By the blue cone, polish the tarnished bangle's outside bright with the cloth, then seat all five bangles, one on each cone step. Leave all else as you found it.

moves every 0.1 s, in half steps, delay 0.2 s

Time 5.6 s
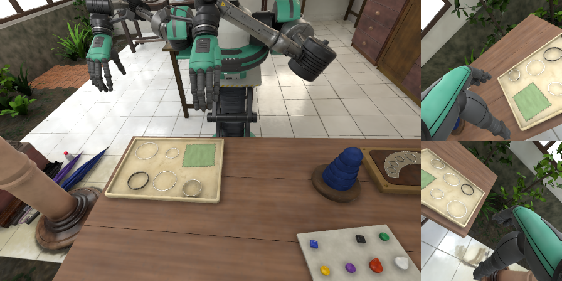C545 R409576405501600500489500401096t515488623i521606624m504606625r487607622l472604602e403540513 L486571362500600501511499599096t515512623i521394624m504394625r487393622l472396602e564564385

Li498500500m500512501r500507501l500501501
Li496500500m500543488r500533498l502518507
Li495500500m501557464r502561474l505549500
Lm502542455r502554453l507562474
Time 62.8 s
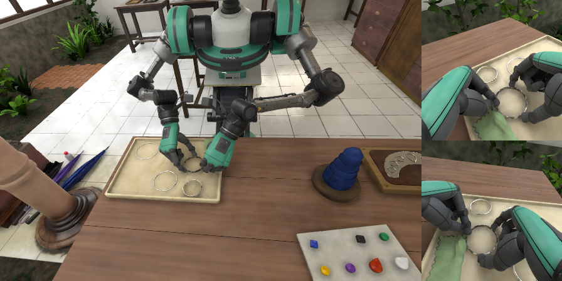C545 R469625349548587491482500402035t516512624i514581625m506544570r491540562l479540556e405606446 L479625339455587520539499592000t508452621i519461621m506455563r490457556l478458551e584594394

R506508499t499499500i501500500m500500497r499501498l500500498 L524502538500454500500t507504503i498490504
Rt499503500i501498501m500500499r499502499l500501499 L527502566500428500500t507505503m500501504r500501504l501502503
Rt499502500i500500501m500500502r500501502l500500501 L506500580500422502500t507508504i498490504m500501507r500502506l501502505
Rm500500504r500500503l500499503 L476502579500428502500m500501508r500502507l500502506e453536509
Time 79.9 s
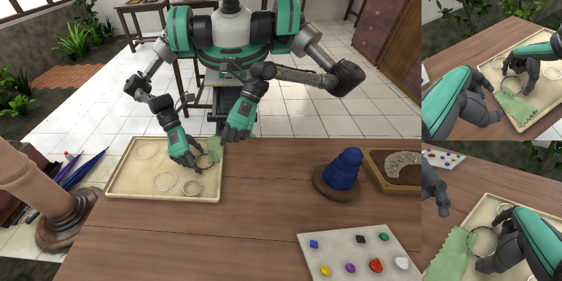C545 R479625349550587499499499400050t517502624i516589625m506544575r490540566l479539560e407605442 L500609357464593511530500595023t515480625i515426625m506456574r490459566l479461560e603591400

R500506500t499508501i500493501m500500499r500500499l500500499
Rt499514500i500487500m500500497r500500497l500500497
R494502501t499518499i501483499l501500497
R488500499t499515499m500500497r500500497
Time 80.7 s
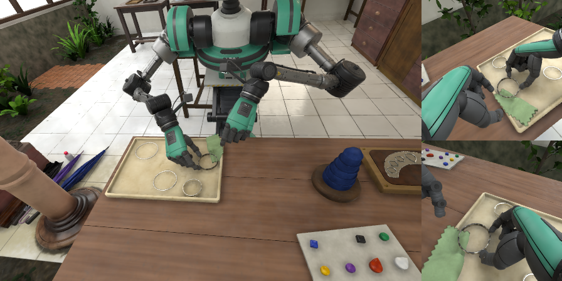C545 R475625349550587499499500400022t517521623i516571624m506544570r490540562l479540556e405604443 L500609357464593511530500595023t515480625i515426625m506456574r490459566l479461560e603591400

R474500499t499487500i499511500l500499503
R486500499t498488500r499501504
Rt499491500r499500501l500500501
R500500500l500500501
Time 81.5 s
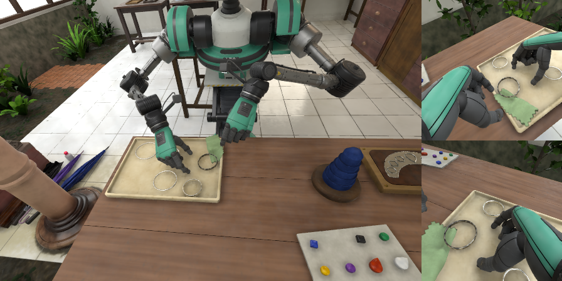C545 R469625349550587499499500400044t515505624i515584625m506544574r490540566l478539559e403603445 L500609357464593511530500595023t515480625i515426625m506456574r490459566l479461560e603591400

R496500500t500503500
R492502499
R494504499t500503501
R498506500t500503501
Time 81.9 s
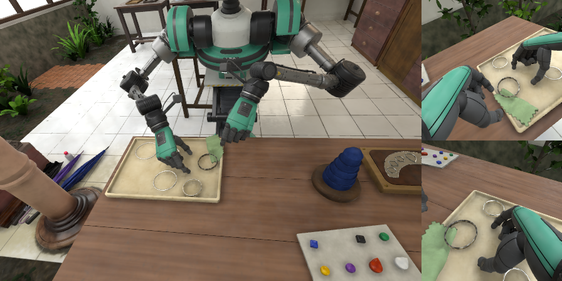C545 R469625349550587499499499400042t515507624i515584625m506544574r490540566l478539559e403603445 L500609357464593511530500595023t515480625i515426625m506456574r490459566l479461560e603591400

hold
Rt499504500
hold
Rt500503500i500499500
R500502500t500500501i500501500
R500498500t499495501i500506501
R502490500t498491500i500510501
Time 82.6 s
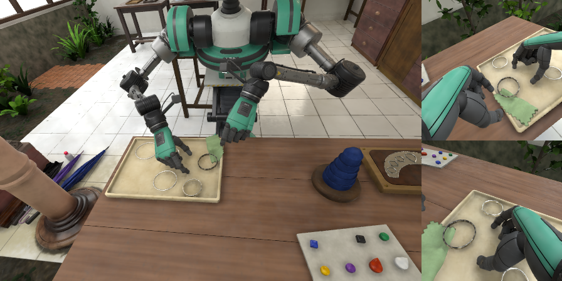C545 R468625349550587499499500400041t517508625i515584625m506544574r490540566l478539559e403602446 L500609357464593511530500595023t515480625i515426625m506456574r490459566l479461560e603591400

R502480502t498491499i500509500
R500472502500500500500
R500472500
R500478500
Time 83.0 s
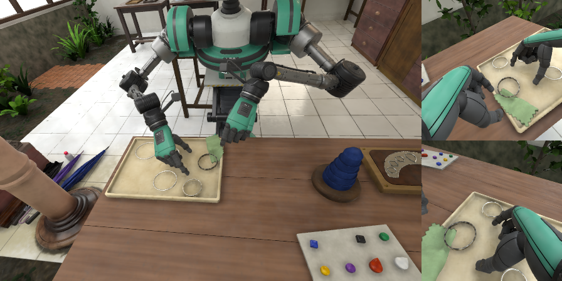C545 R468621349550587499499500400056t515499624i515595626m506544574r490540566l478539559e402602445 L500609357464593511530500595023t515480625i515426625m506456574r490459566l479461560e603591400

R500484500
R500490500
hold
hold
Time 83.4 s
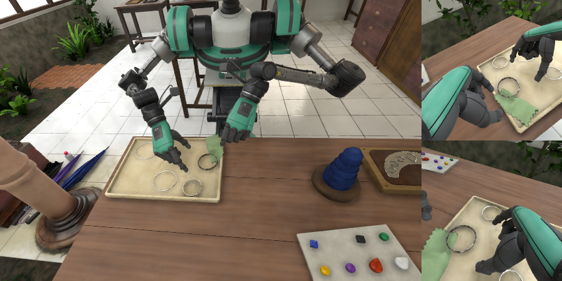C545 R468618349550587500499500400056t515498624i515595625m506544574r490540566l478539559e402601444 L500609357464593511530500595023t515480625i515426625m506456574r490459566l479461560e603591400

R510498501
R522496500
R536494500
R546498499
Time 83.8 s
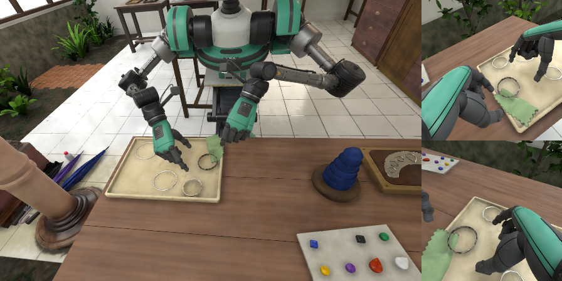C545 R470618349550587499499500400056t515498624i515595625m506544574r490540566l478539559e403601443 L500609357464593511530500595023t515480625i515426625m506456574r490459566l479461560e603591400

R548502501
R544504500
R530508501
R516510500
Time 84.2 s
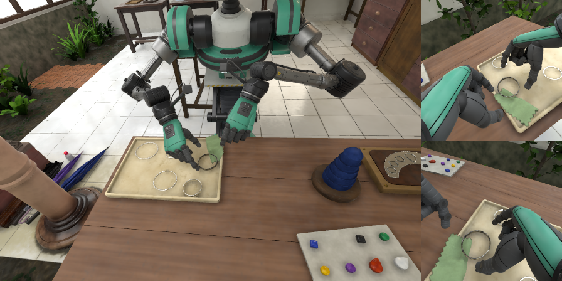C545 R480618349550587500499500400056t515498624i515595625m506544574r490540566l478539559e407604439 L500609357464593511530500595023t515480625i515426625m506456574r490459566l479461560e603591400

hold
R502502502
hold
hold
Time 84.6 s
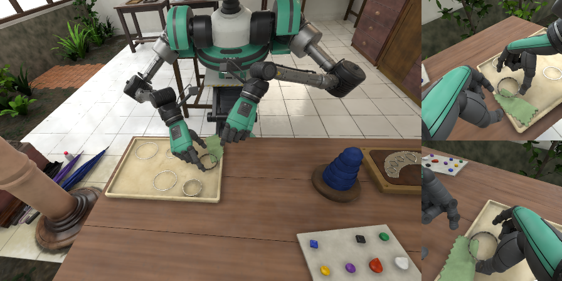C545 R482619349550587500499500400056t515498624i515595625m506544574r490540566l478539559e408605438 L500609357464593511530500595023t515480625i515426625m506456574r490459566l479461560e603591400

R500508502
R500516502
R500518502
R500514502
hold
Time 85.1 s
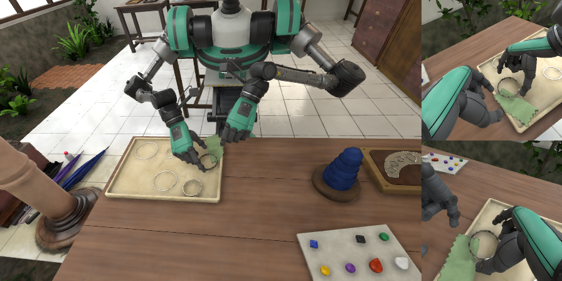C545 R482622349550587500499500400056t515498624i515595625m506544574r490540566l478539559e408605439 L500609357464593511530500595023t515480625i515426625m506456574r490459566l479461560e603591400

R500504500
R500500500
hold
hold
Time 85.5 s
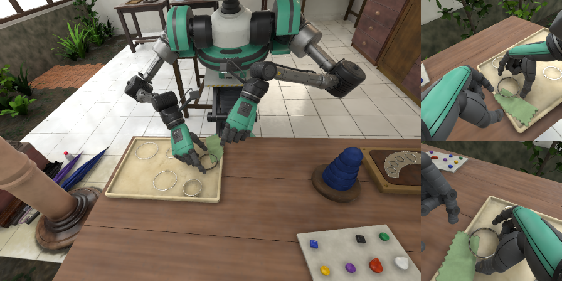C545 R482623349550587500499500400056t515498624i515595625m506544574r490540566l478539559e409606439 L500609357464593511530500595023t515480625i515426625m506456574r490459566l479461560e603591400

R500502500
R500506500
R500510500
R500510500
R500510500
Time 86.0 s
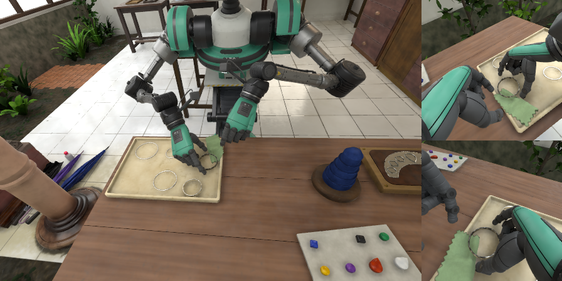C545 R482624349550587500499500400056t515498624i515595625m506544574r490540566l478539559e409606440 L500609357464593511530500595023t515480625i515426625m506456574r490459566l479461560e603591400

R500500500
hold
hold
hold
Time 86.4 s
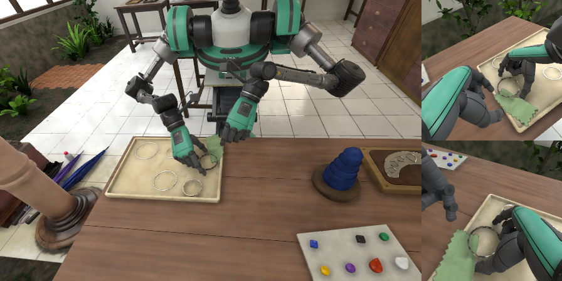C545 R482625349550587500499500400057t515498624i515595625m506544574r490540566l478539559e409606440 L500609357464593511530500595023t515480625i515426625m506456574r490459566l479461560e603591400

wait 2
Rt500502500
R500502502t500507500i500494500
R500504502500502500500t500511500i500489500
Rt500507501i500494501m500500499
R500506500t499513500i500489500m500500497r500500497l501501498
Rt500517500i501484500
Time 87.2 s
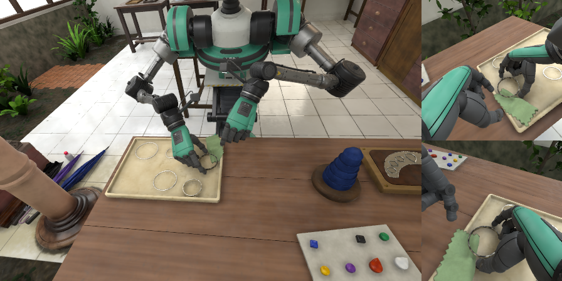C545 R482625349550587499499500400047t516505624i515589626m506544574r490540566l478539559e409606440 L500609357464593511530500595023t515480625i515426625m506456574r490459566l479461560e603591400

Rm500500497r500500497l501501497
Rt499515499i500486499m500500497r500500497
R500506500m500500497l500500498
R494502501i500486499m500500497r500500497l500500498
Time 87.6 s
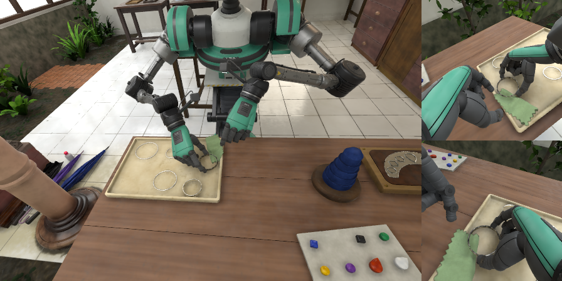C545 R482625349550586499499500400040t517510625i516585626m506544569r490540562l479540555e409607440 L500609357464593511530500595023t515480625i515426625m506456574r490459566l479461560e603591400

R484500500m500500497l500501498
R470500499t499512499i501488499m500500497r500501497l500501498
R458504500t498504500i500496500m500500497l500501498
R454504501t498507499i500494499
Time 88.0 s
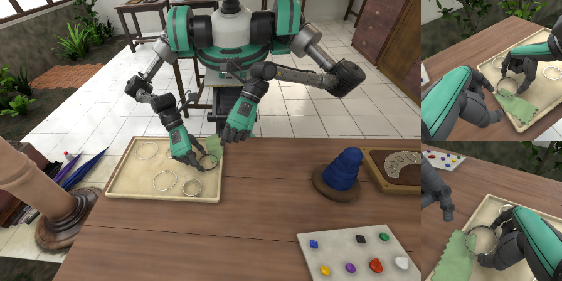C545 R478624349550587499499500400027t516518624i516576625m507544566r490541559l478541553e407605441 L500609357464593511530500595023t515480625i515426625m506456574r490459566l479461560e603591400

R456500500t499495500i499504500m500500506r500499504l500499504
R464500500t499489500i499509500
R478500500t499487500m500500506
R492500501t499490500m500500505r500500502
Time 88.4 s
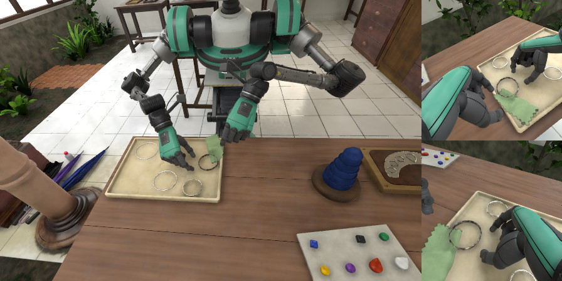C545 R470625349550587499498500400031t515515624i515579625m507544570r490540561l478540555e403603445 L500609357464593511530500595023t515480625i515426625m506456574r490459566l479461560e603591400

Rt499494500r500500502l501500502
Rt500496500r500500502
R504500500t500499500r500500502
R508500499t500499500r500500502l500499502
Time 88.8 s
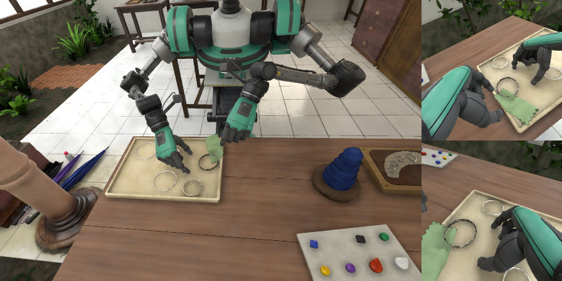C545 R469625349550587499498500400044t515505624i515584625m507544574r490540564l479540558e403603445 L500609357464593511530500595023t515480625i515426625m506456574r490459566l479461560e603591400

R504500498500498500500t501506500i501496500m500500499
R494500499t501511500i501491500m500500497r500501498l500500499
R490502499t500516499i501486499r500500497l501500497
R494506501i500493500m500500497r500500497l501501497
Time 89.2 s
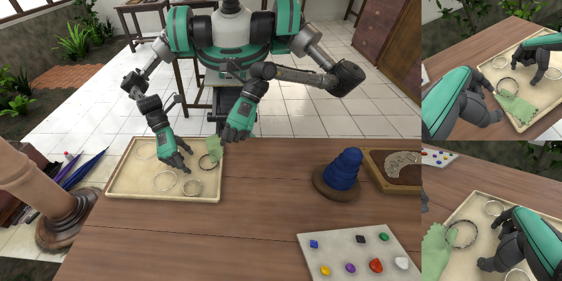C545 R469625349550587500499500400037t516510624i515580625m507544573r490540565l478539559e403603445 L500609357464593511530500595023t515480625i515426625m506456574r490459566l479461560e603591400

Rt499503500i500501500m500500497r500500497l501501497
R500506500t499497501i500506501m500500497r500500497
Rt499495501i500507501m500500497l500500498
Rt499494500i500506500r500501499l500500499
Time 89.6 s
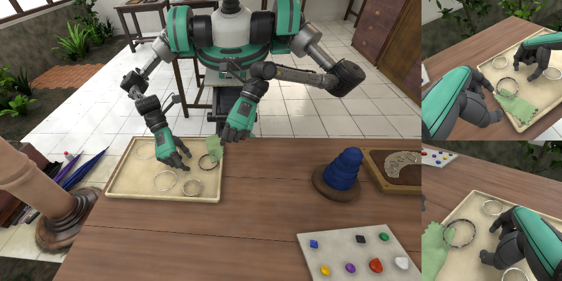C545 R469625348550587499499500400025t516519624i516574625m507544569r490540561l479540555e403603445 L500609357464593511530500595023t515480625i515426625m506456574r490459566l479461560e603591400

R500506502i499505500
R500504502t498493500i499506500m500500501r500501501l500500501
R500498502t498489501i499511501m500500504r500500503l500500503
R500490500t498485500i499516500m500500506r500500504l500500503
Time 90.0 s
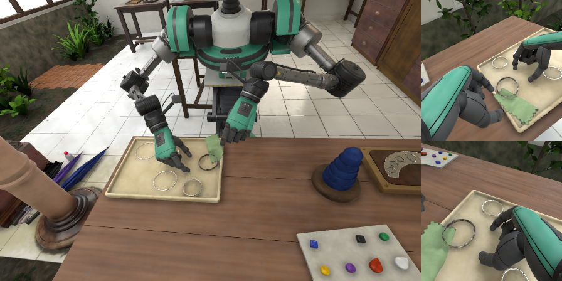C545 R469625348550587499499500400032t516514624i516578625m507544568r490541560l479540554e403603445 L500609357464593511530500595023t515480625i515426625m506456574r490459566l479461560e603591400

R500482500t499487500i499514500m500500505l500500503
R500474500t500493500r500500502
R500472500i500502500r500500502
R500476500l500500501
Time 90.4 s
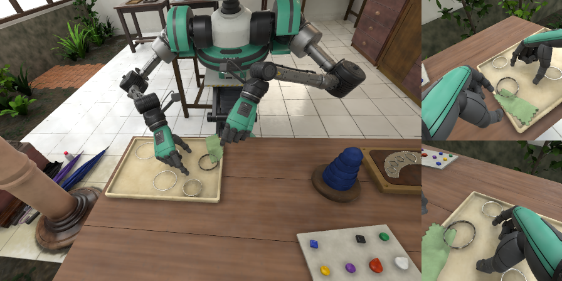C545 R469622349550587500499500400056t515499624i515596626m507544574r490541564l478540558e403602445 L500609357464593511530500595023t515480625i515426625m506456574r490459566l479461560e603591400

R500484500
R500490500l500499501
hold
hold
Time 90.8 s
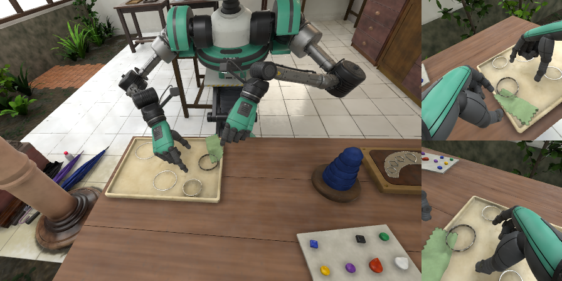C545 R468618348550587500499500400056t515499625i515595626m507544574r490541566l478540559e402601444 L500609357464593511530500595023t515480625i515426625m506456574r490459566l479461560e603591400

Rl501500500
hold
R508498501
R518496500
R532496499
R546496497
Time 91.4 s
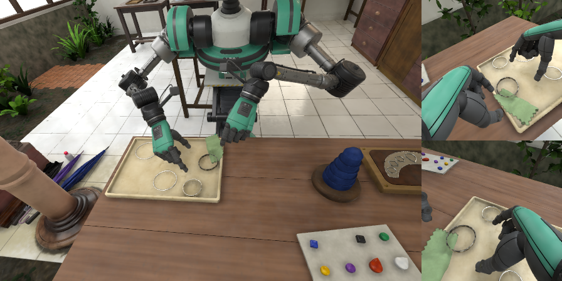C545 R470618349550587500499500400056t515499625i515595626m507544574r490541566l479539560e403601443 L500609357464593511530500595023t515480625i515426625m506456574r490459566l479461560e603591400

R550500499
R548504499
R536508500
R522510500
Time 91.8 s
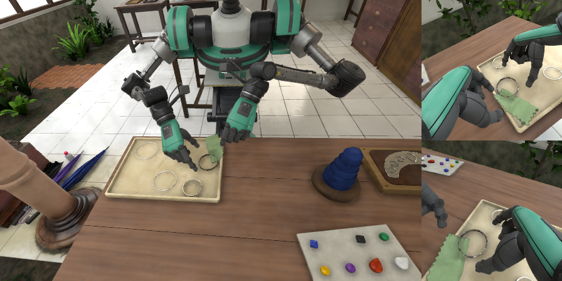C545 R480618348550587500499500400056t515499625i515595626m507544574r490541566l479539560e408604438 L500609357464593511530500595023t515480625i515426625m506456574r490459566l479461560e603591400

R510508499
hold
hold
hold
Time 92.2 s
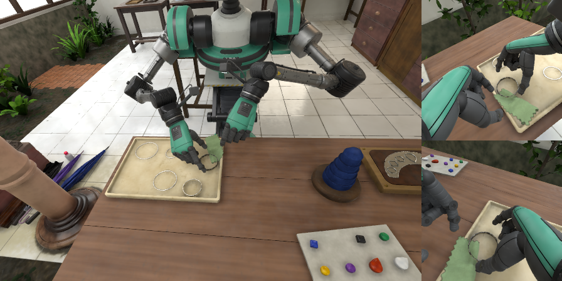C545 R483619348550587500499500400056t515499625i515595626m507544574r490541566l479539560e409605437 L500609357464593511530500595023t515480625i515426625m506456574r490459566l479461560e603591400

Rt500502500i500498500
Rt500508500i500492500
R500500502500498500500t500511500i500490500
R500500502500494500500t500510500i500490500
R502500502500492500500t500510500i500490500
R502500500500492500500t500509500i500490500
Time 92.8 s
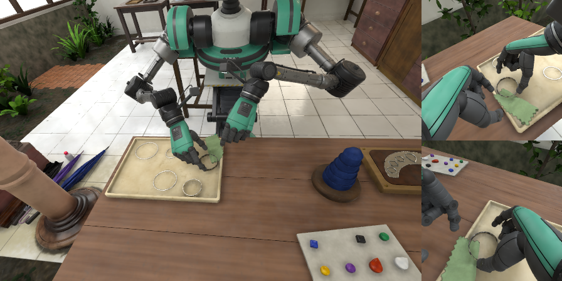C545 R483620348550587500500500400043t515507625i515586626m507544574r490541566l479539560e409605437 L500609357464593511530500595023t515480625i515426625m506456574r490459566l479461560e603591400

R502500500500492500500t500509500i500489500
R502500502500490500500t500508500i500487500
R504500502500490500500t500509500i500493500
R504500502500488500500t500503499i500497499
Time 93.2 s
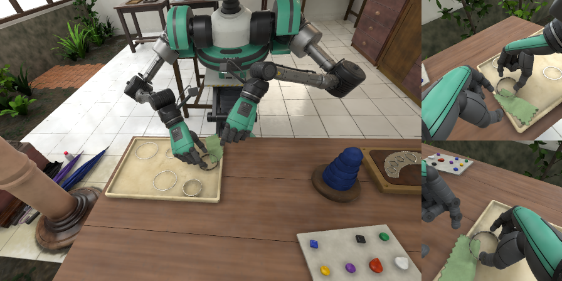C545 R483620348550587503506500400025t515518625i515573626m507544574r490541566l479539560e409605437 L500609357464593511530500595023t515480625i515426625m506456574r490459566l479461560e603591400

R504500502500488500500t501509498i502488497m500500499r500500499l500500499
R502500502500490500500t500502500i500497500m499500500r500499500l500499500
R502502502500492498500t500503501l500500501
R502502500500492500500t499500500i500501500m500500501l500500501
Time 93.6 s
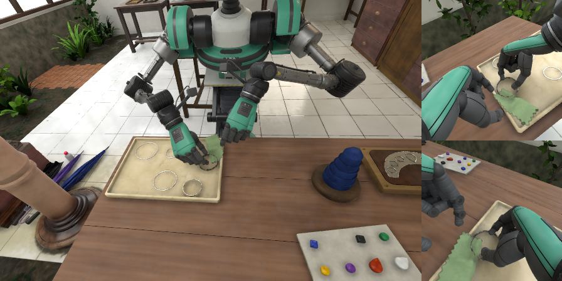C545 R484620349549587507515500401011t515527624i516562624m507544573r490541565l479539559e410604436 L500609357464593511530500595023t515480625i515426625m506456574r490459566l479461560e603591400

R502500500500492500500t500512497i501490497m500500498r500500498l500501498
R502500500500494500500t500501500i500501500m500500501r499500500l500500499
Rm500500501r500500501
R500500502500498500500l500500501
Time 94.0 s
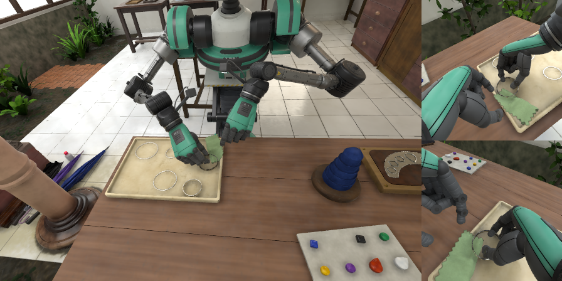C545 R484620349549587510520500402003t515533623i516558624m506544573r490540565l479539559e410604435 L500609357464593511530500595023t515480625i515426625m506456574r490459566l479461560e603591400

hold
hold
Ri499501500
hold
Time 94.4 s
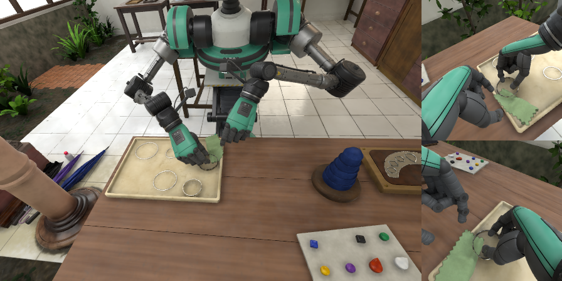C545 R484620349549587511521500402010t515529624i515564625m506544575r490540566l478539559e410604435 L500609357464593511530500595023t515480625i515426625m506456574r490459566l479461560e603591400

R500500500
R502508498
R502516498
R500520498
R494518499
R488510499500502500500
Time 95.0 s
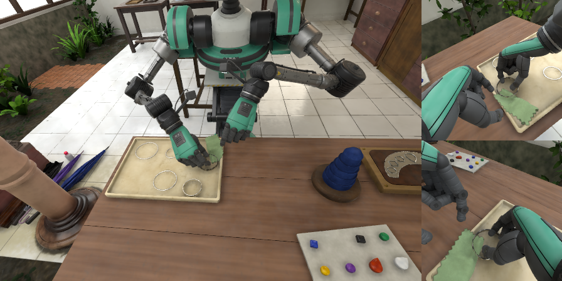C545 R484623348549586511521500402011t515529624i515564625m506544575r490540566l478539559e410605436 L500609357464593511530500595023t515480625i515426625m506456574r490459566l479461560e603591400

R480504500500504500500
R472500501500506500500
R466500501500508500500
R464500502500510500500t499500500
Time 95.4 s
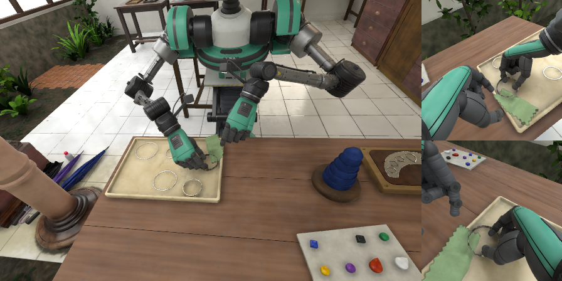C545 R481625348549586510519500402010t516529625i515564625m506544575r490540566l478539559e409605438 L500609357464593511530500595023t515480625i515426625m506456574r490459566l479461560e603591400

R462500502500512500500
R462500502500514500500
R462500502500512500500
R466500501500510500500
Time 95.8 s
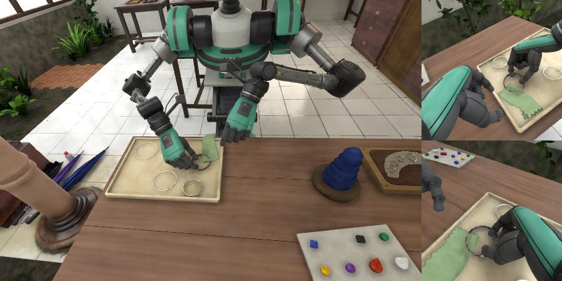C545 R473625348550586505511500401010t516529624i515564625m506544575r490540566l478539559e405604442 L500609357464593511530500595023t515480625i515426625m506456574r490459566l479461560e603591400

R474500503500508500500e483488514
R484500502t498500500
hold
hold
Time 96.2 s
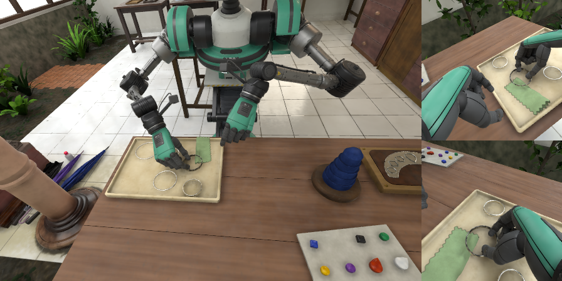C545 R467625349550586502505500400010t516529624i515564625m506544575r490540566l478539559e402602445 L500609357464593511530500595023t515480625i515426625m506456574r490459566l479461560e603591400

R500500500
L498500500500498500500
L484504506500490498500
L469510509501480494500
L445518516501466490500
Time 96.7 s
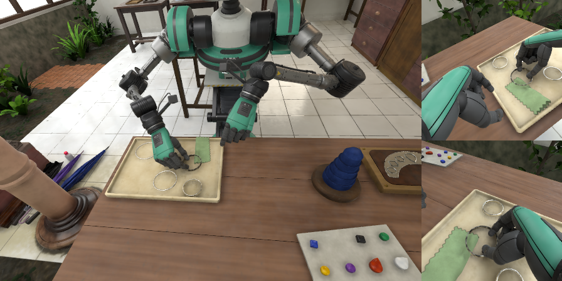C545 R467625349550586503505500400010t515529624i515564625m506544575r490540566l478539559e402602445 L498610357464593510525500597023t515480625i515426625m506456574r490459566l479461560e602591399

L430522519501454488500
Rt498499499 L424524522501448486500
L430526521501452486500
L449532515499466490500e411502491
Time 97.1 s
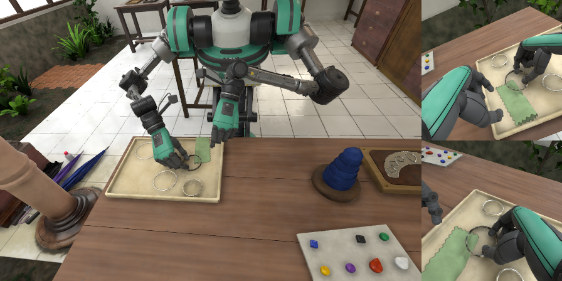C545 R467625348550586503505500400010t515529624i515564625m506544575r490540566l478539559e402602445 L487614360470595502498497600023t515480625i515426625m506456574r490459566l479461560e582594393

Rt499499500 L471536509499480494500e452504501
Rt500501500i500498500m500500499 L488532503e482508504
Rt501504500i501495499m500500497r500500497l500500498 L496524502500498500500e496508504
Rl501500497 L500514502
